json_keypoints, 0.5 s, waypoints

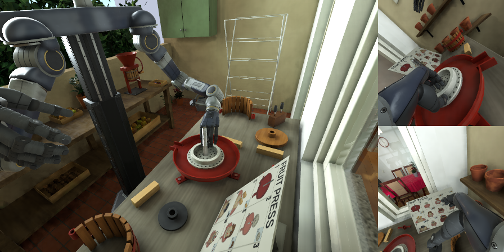R 503 -292 424, 28 73 -62, 94 -35 1, 96, tips 15 -12 123, 21 106 124, 4 106 125, -13 107 122, -28 104 102. L 461 148 91, 21 -30 -93, -36 86 -36, 23, tips 15 -30 122, 21 -68 125, 4 -68 125, -12 -68 122, -28 -68 109. Base. Camera 841 -331 563, -60 60 -53, 74 66 -8
{"right": {"points": [469.5, -379.6, 498.7, 448.3, -271.7, 423.3, 557.1, -311.9, 424.5], "thumb": [14.9, -12.0, 123.1], "index": [21.1, 105.6, 124.2], "middle": [3.9, 106.3, 125.3], "ring": [-12.6, 106.7, 121.6], "little": [-28.2, 104.4, 102.2]}, "left": {"points": [435.9, 183.9, 202.7, 453.1, 166.3, 83.3, 468.7, 129.0, 98.9], "thumb": [15.2, -29.6, 122.0], "index": [20.6, -67.6, 125.0], "middle": [3.7, -68.0, 125.5], "ring": [-12.5, -68.1, 121.6], "little": [-27.7, -68.3, 109.3]}, "base": [0.0, 0.0, 0.000]}

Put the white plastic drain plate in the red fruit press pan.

{"right": {"points": [469.7, -379.0, 498.7, 448.6, -271.1, 423.2, 557.4, -311.4, 424.5]}, "left": {"points": [436.4, 184.9, 200.7, 449.4, 176.8, 77.4, 472.6, 121.3, 100.3], "thumb": [15.0, -9.0, 125.6], "index": [20.6, -67.9, 125.0], "middle": [3.7, -68.4, 125.5], "ring": [-12.5, -67.5, 121.8], "little": [-27.7, -70.1, 109.3]}}
